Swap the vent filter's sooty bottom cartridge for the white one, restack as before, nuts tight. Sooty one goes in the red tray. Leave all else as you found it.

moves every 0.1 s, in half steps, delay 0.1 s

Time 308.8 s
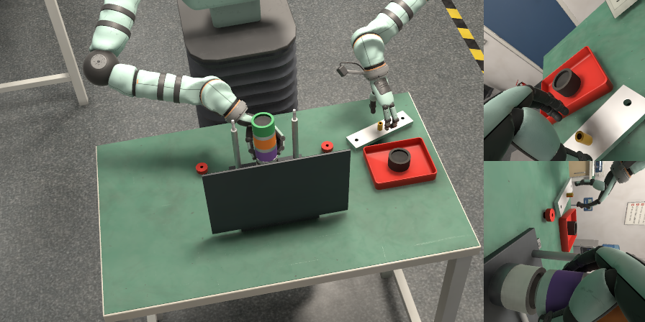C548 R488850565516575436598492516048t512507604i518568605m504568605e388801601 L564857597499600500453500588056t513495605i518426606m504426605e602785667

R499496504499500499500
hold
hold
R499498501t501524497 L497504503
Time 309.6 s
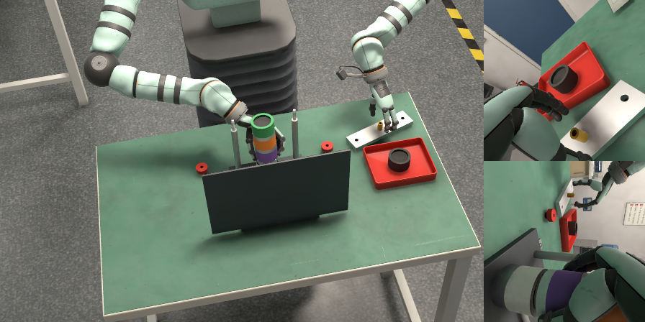C548 R488851565517575436598492516048t512507605i518568605m504568605e388803602 L564861597500600500452500588056t513495605i518426606m504426605e601787667

R496498504 L499522501t500498500i500501500m500503500
R497498503501500501500 L499518501t500496500i500504500m500505500
R499500501504500501500 L499516504t500496500m500505500
R500502500507500501500 L497514503t500496500i500503500m500505500
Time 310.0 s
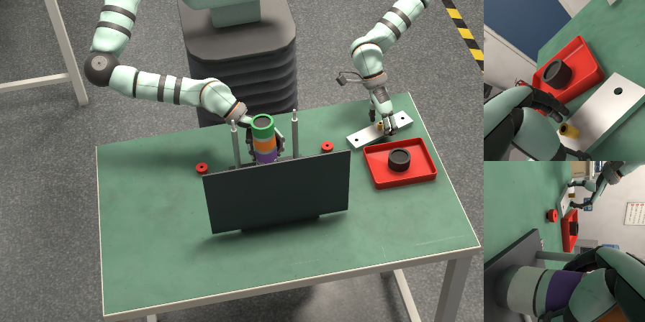C548 R488852565516575436598492516048t512507605i518568605m504568605e388803602 L564866597500600500452500588051t513493605i518429606m504429605e600790667

R500502500506500503500 L499510501t500496500i500504500m500505500
R499500501504500501500 Lt500496500i500504500m500499500
R499500501503500500500 Lt500501500i500505500m500499500
Lt500497500i500502500m500502500
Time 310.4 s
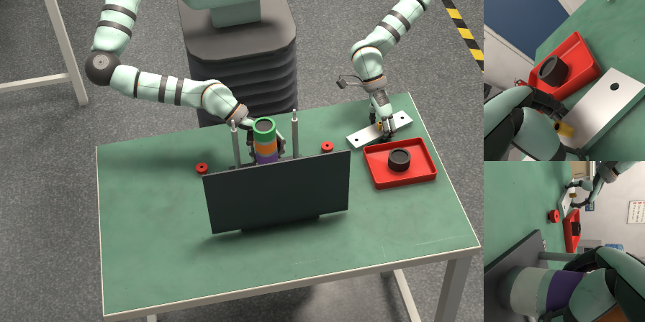C548 R488853565515578440598493516048t511507605i518568605m504568605e389801600 L564868597500600500452500588046t513490605i518432606m504431605e600792667

Rt503524496 Lt500489499i500507499m500506499
Lt501480497i500512498m500508499
Lt501477496i500514498
R497500503t502518498i500489499m500493499 L499494501t502477495i499514497m500508498
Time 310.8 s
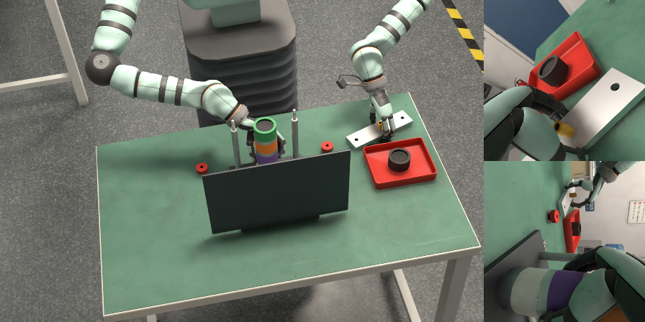C548 R488853565515578440598493516048t511507604i518568605m504568605e389801600 L564868597500600500452500588043t513489605i518434605m504433605e600792667

Rt501506500i500496500m500498500 L499480501t502476495
R499498501t500499500i500501500m500501500 L497460500i499515497
R497496500t500499500i500501500m500501500 L494438500
Rt500499500i500502500m500502500 L493418499499502499500e511450497
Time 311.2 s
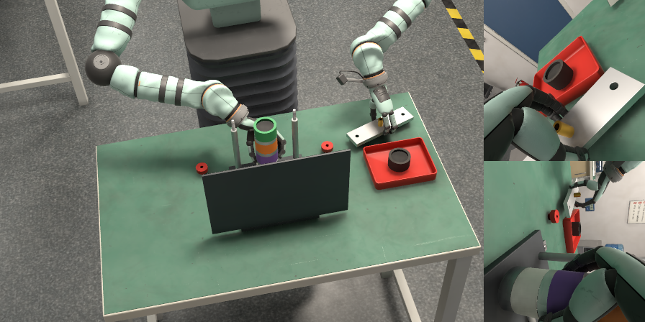C548 R488853565515578440598493516051t511505604i518570605m503569605e389801600 L564863597500600500452500588042t513488605i517434605m503433605e601790667

R497496503t500498500i500502500m500502500 L486406495500508500500
R497494506t500495500i500507500m500506500 L476402488500514500500
R496494513t501491500i500510500m500511500 L467398483500518500500
R494494521t501493500m500509500 L464396480500520500500
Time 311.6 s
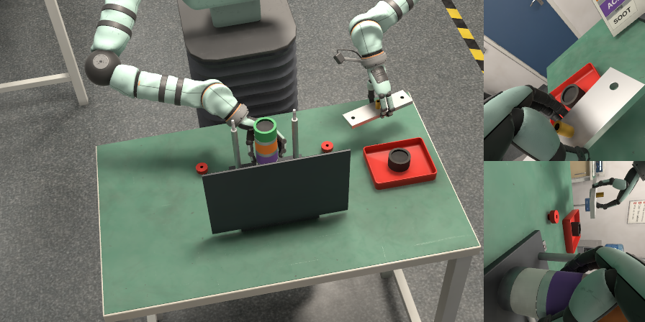C548 R488853565515578440598493516060t511502604i518575606m503574605e389801600 L561843595500600500459500591042t513489605i517434605m503433605e603779666

R492494531t501497500 L463396478500520500500
R491494541 L460396479500520500500
R489494555t501501500e483512515 L450400475500520500500
R482494566e476514519 L440410471500518500500
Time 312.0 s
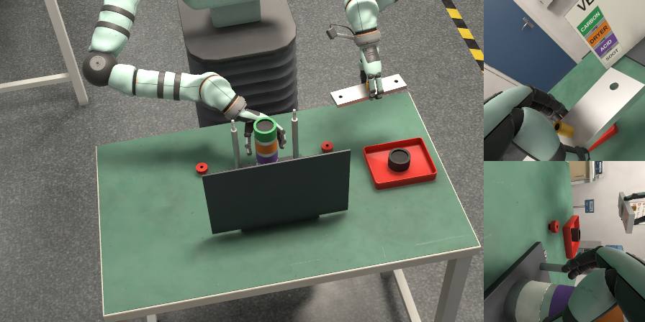C548 R486852573515578440599493516071t512497604i518581605m503581605e387804603 L552821589500600500473500596042t513489605i517434605m503433605e602769662

R464492565e461512527 L425430465500516500500
R444492557503500500500e443504534 L411448463500512500500
R421492540508506500500e428488539 L403468460
R403496521514514500500t500504500i500498500m500497500e421470540 L398486459
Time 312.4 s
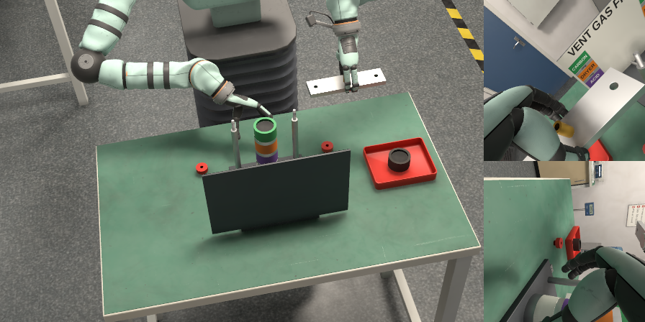C548 R477851586515579441599492515070t513498604i518581605m503581605e378806609 L536808581500600500483500599042t513488605i517434605m503433605e596766647

R406506494528526496500t500509500i500492500m500492500 L397494460
R419512470542540496500t500513500i500488500m500488500 L398496462
R432518455548546496500t500512500i500489500m500488500 L400496463
R442518448548546496500t500503500i500499500m500499500 L406496466
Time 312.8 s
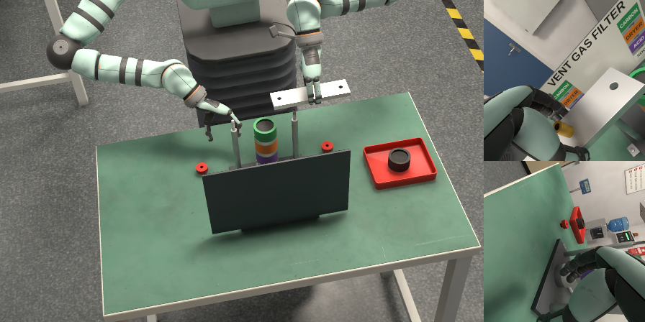C548 R458854583505591460599490489051t513508604i518571606m503572605e364799615 L513808572501600501483499599042t513488605i517434605m503433605e581768627

R446518446548546496500t500511499i500494499m500497499 L414498474t500477495
R450516450547544497500t500502500i500497500m500497500 L425498484
R462512464535534498500t500507499i500494499m500495499 L432500491
R478506479521520498500t500498500i500499500m500499500 L440504493
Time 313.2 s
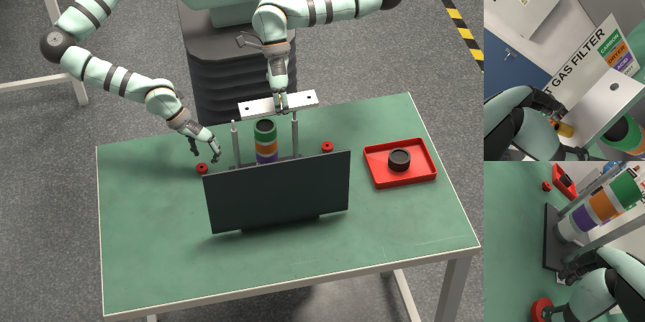C548 R446859572500600494589497455039t513515604i518566605m503567605e362791613 L495808566501600501483499599042t512488605i517434605m503433605e563767615

R490500490508510500500m500499500 L462510497
R497498500 L484514502
L497508503
L503500503
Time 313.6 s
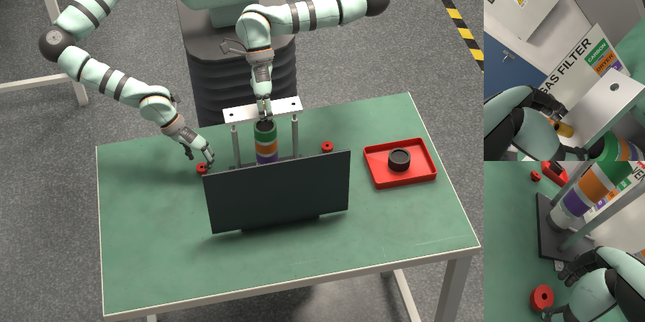C548 R443860570500600500586500449039t513514604i518565605m503565605e362789612 L487812564500600500483500599042t512488605i517434605m503433605e555769611

hold
hold
hold
hold
R503496503 L504496504
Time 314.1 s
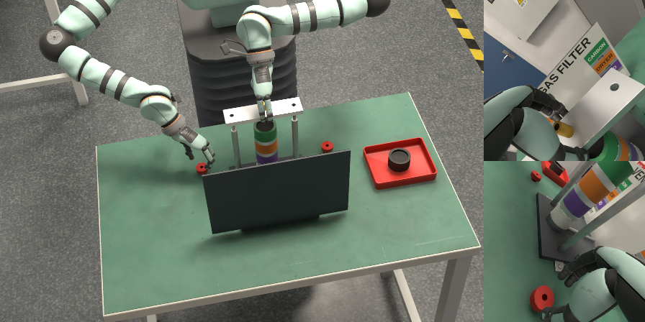C548 R444859570500600500586500449039t513514604i518565605m503565605e362789612 L487812564500600500483500599042t512488605i517434605m503433605e555769611

R504496504
L504494504
R503498503
hold
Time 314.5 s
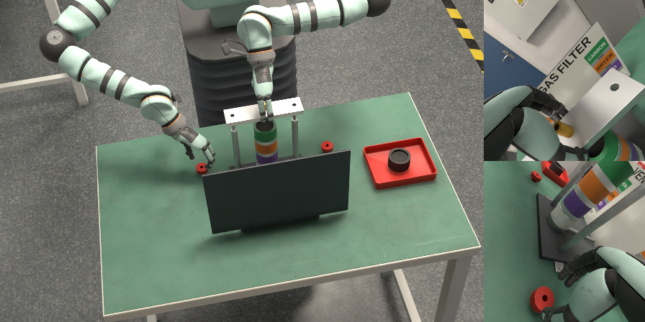C548 R444859570500600500586500449039t513514604i518565605m503565605e362789612 L488812564500600500483500599042t512488605i517434605m503433605e555769611

hold
L500498503
L499500501501502501500
L500502503
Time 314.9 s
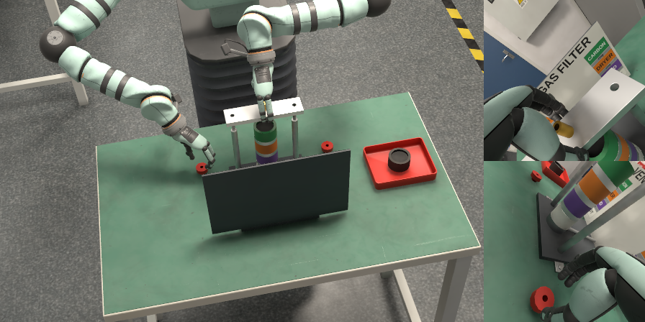C548 R444860570500600500586500449039t513514604i518565605m503565605e362789612 L488812564500600500483500599042t512488605i517434605m503433605e555769611

L501502501
L503506503
L502508504t502477495
hold
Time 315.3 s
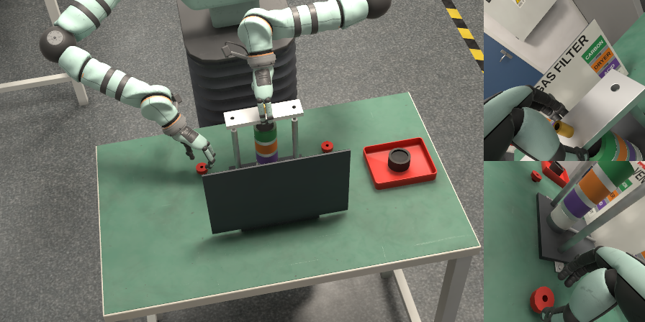C548 R444860570500600500586500449039t513514604i518565605m503565605e362789612 L488814564500600501484499599042t512488605i517434605m503433605e555771611

hold
hold
L503502503501500499500
L503510503500500497500
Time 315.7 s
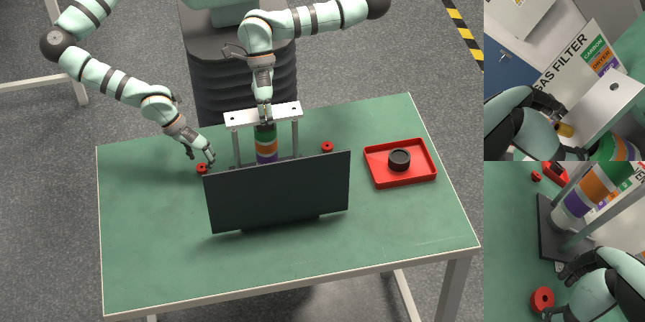C548 R444860570500600500586500449039t513514604i518565605m503565605e362789612 L488815564500600501484499599042t512488605i517434605m503433605e555771612

L500516503500500497500
L500516503500500497500
L502512504
L503510503
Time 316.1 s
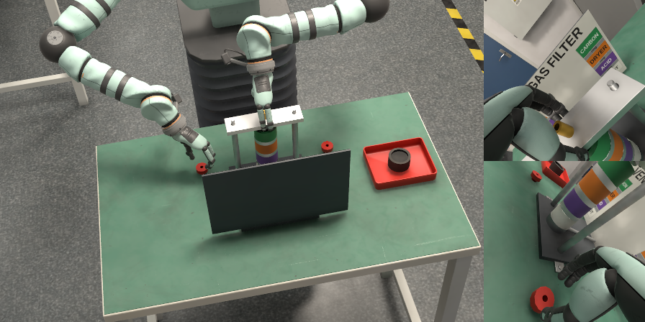C548 R444860570500600500586500449039t513514604i518565605m503565605e362789612 L488819564502600502484499599042t512488605i517434605m503433605e554773611

L501508501
L502506504
L502502504
hold
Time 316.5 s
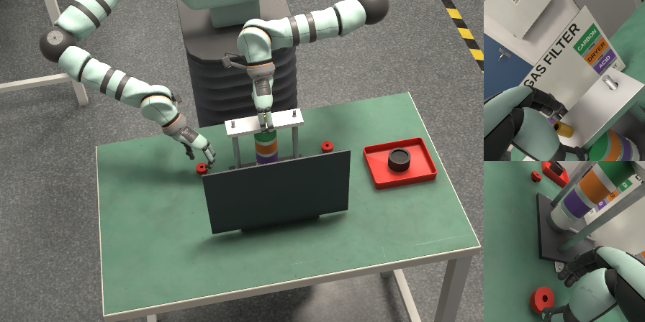C548 R444860570500600500586500449039t513514604i518565605m503565605e362789612 L488822564502600501484499599042t512488605i517434605m503433605e554775611

hold
Lt501488498i500508499m500504499
L501498501t500499500i500500501m500500501
Lt500501500i500499500m500499500
Lt500501500i500498500m500498500
L503496503t500501500i500498500m500498500
L503492503t500502500i500497500m500497500
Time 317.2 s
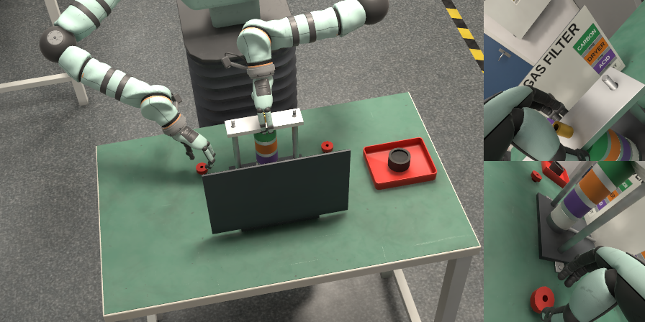C548 R444860570500600500586500449039t513514604i518565605m503565605e362789612 L488822564502600502484499599047t512491604i517432605m503431605e554775611

L502480504t500508500i500492500m500492500
L502464504
L513450507t500505500
L529444511
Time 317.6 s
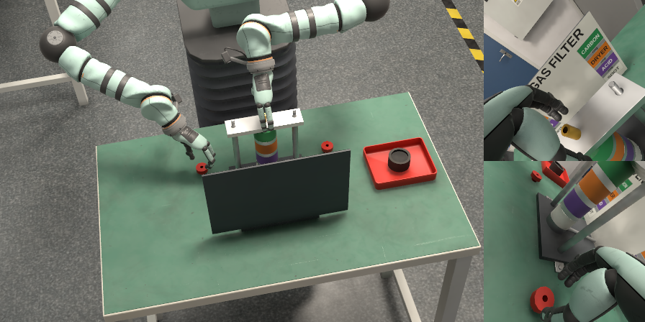C548 R444860570500600500586500449039t513514604i518565605m503565605e362789612 L488816565502600501484499599060t512498605i517424606m503424605e554773611

L558460517
L587480524
L601494527
L605502528
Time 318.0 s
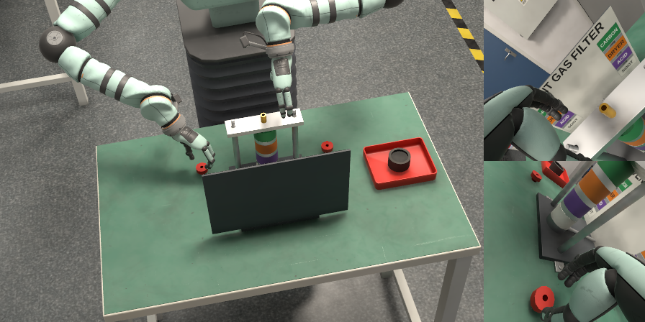C548 R444860570500600500586500449039t513514604i518565605m503565605e362789612 L502810568502600501484499599062t512499605i517423606m503423605e566767616

L601516530
L590532530t500497500i500502500m500503500
L569558529t500492500i500507500m500508500
L545580528500500500500t500495500i500502500m500504500
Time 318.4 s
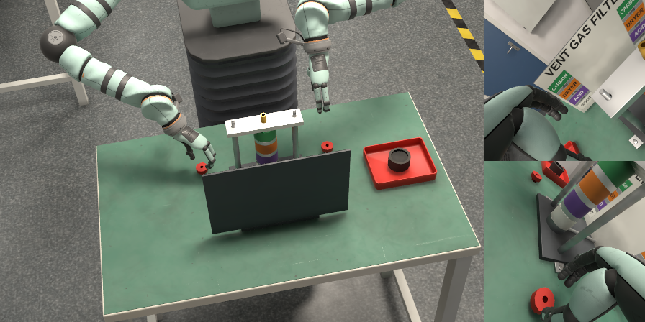C548 R444859570500600500586500449039t513514604i518565605m503565605e362789612 L523815575502600501484499599060t512497605i517425606m503425605e584770630

L523594525t501493500i500504500m500502500
L509600522499500501500t500499500i500501500m500502500
L503602520t500496500i500504500m500505500
L503600520t500496500i500504500
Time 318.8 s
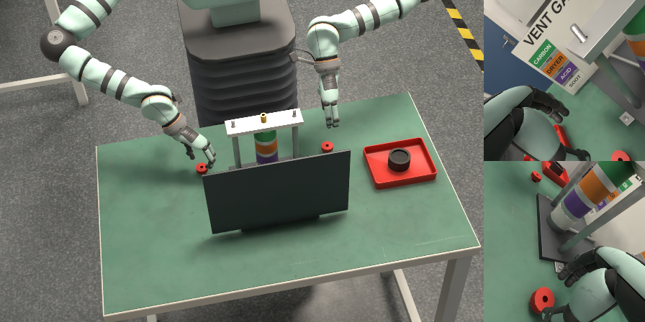C548 R444860570500600500586500449039t513514604i518565605m503565605e362789612 L527837580501600501484499599049t513491605i517429606m503429605e589782638

L501592520499500501500m500504500
L502580518t500496500i500502500
L500556514t501487498i500508499m500505499
L500532508t500498500i500502500m500501500
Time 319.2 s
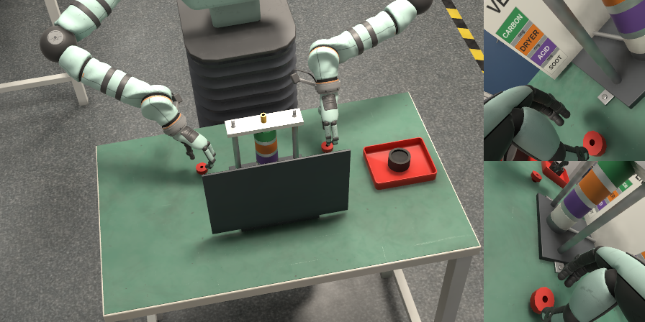C548 R444860570500600500586500449039t513514604i518565605m503565605e362789612 L528857583500600500484500599040t513486605i517433606m503434605e588795643

L502512504t500503500m500499500
hold
hold
hold
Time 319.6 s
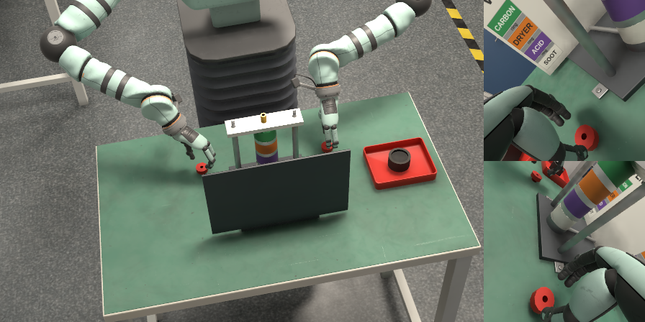C548 R444860570500600500586500449039t513514604i518565605m503565605e362789612 L528860584500600500484500599039t513486604i517435606m503434605e587797644

hold
hold
L499498501
L497498500
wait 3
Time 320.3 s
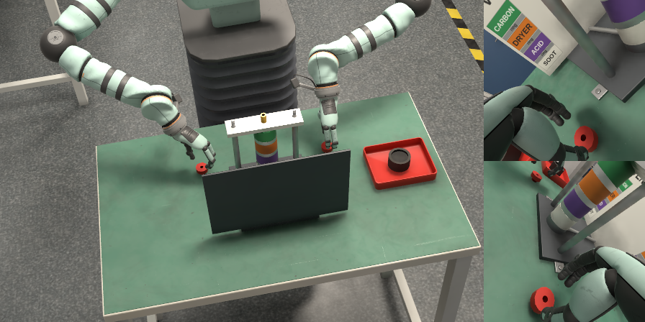C548 R444860570500600500586500449039t513514604i518565605m503565605e362789612 L528860583500600500484500599040t513487604i517435606m503434605e587797643

R500506503 L500506503499500501500
R499516504t500502500i500498500m500498500 L499516504t500497500i500503500m500503500
R499526504501500501500t500504500i500496500m500495500 L500524503t500495500i500506500m500505500
R499528504t500504500i500496500 L501528501m500505500
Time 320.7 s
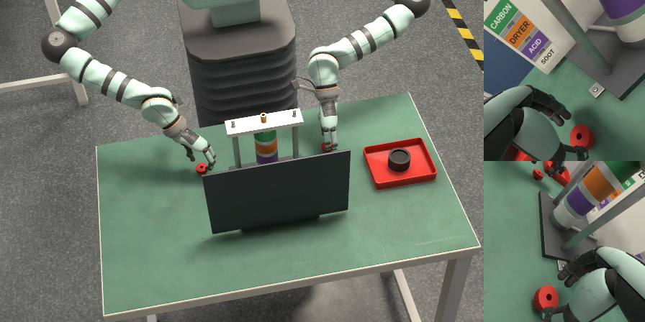C548 R444862571500600500586500449037t513514604i518564605m503564605e363791612 L527862584500600500484500599037t513486604i517436606m503436605e587799644

R500522503t500504500i500496500m500495500 L500524503t500496500i500506500m500505500
R500516503t500504500i500496500m500495500 L500516503t500496500i500506500m500505500
Ri500496500 Lt500496500i500506500m500505500
Rt500503500i500496500m500495500 Lt500501500i500501500m500505500
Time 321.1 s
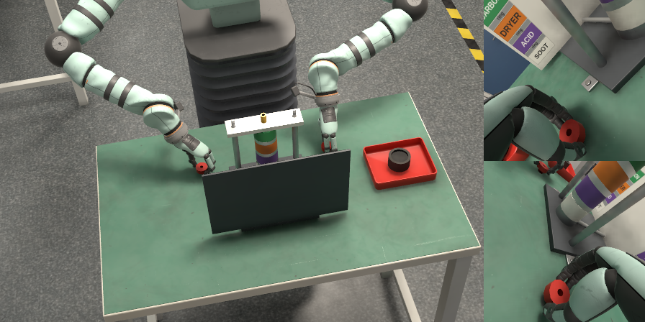C548 R444867571500600501586501449028t513518604i518560605m503559605e364794612 L527867584500600500484500599027t513482604i517442606m503441605e585802645

R501498501t500500501i499500500m500501500 Lm500505500
Rt500506499i500498499m500499499 Lt500495499i500505498m500500499
R500494500t501511498i500495499m500498499 L500496503t501488498i500508498m500501499
R499480501t501514496i500492498m500496498 L500482503t501487498i500508498
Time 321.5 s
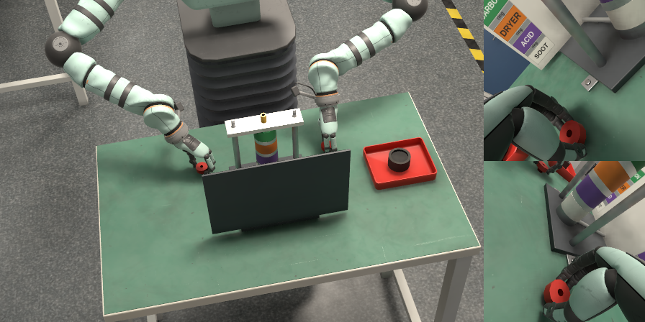C548 R444868571499600501586501449026t513519605i518558605m503557605e364794612 L527867584500600500484500599025t513483604i517444605m503444605e585802645

R500462503t501512497m500496499 L500464500
R501440501500494500500t501512497i499490498m500494499 L500442500500498500500m500502499
R501420499500484500500 L500424500500494500500i500509498e509462484
R505408494500466500500t501512497 L498410496500486500500m501503499e504456476
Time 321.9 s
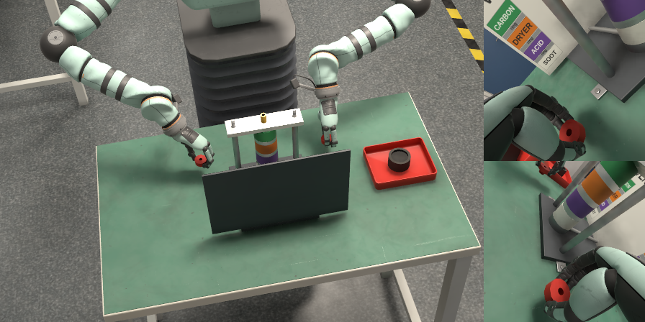C548 R444858571499600500588501452023t513521604i518558605m503556605e363789611 L528858584500600500483500599024t513481605i518444606m503444605e587799644

R507402490500448500500 L495402490500478500500t501487497i499510497e496458469
R508398486501438499500 L497398486500472500500t501486497i499511497e490454463
R511398486501434499500 L495398485500470500500m500503499
R512398487501432499500 L495396485501470499500
